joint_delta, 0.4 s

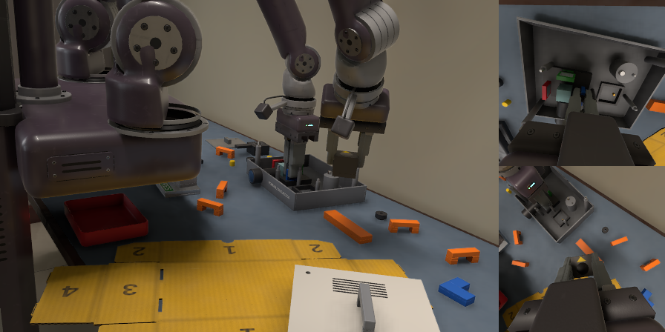R joints 24 -7 50 111 58 32 -127, 367 -213 138, 29 37 -88, 78 -63 -1, 36. L joints -28 32 34 86 -1 29 23, 419 1 38, 0 1 -100, -9 -100 -1, 9. Torso joints 582. Base. Camera -152 -794 360, 48 82 -31, 87 -49 6

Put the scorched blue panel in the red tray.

R500500500500500500500490 L499500500501500501501491 B500500500
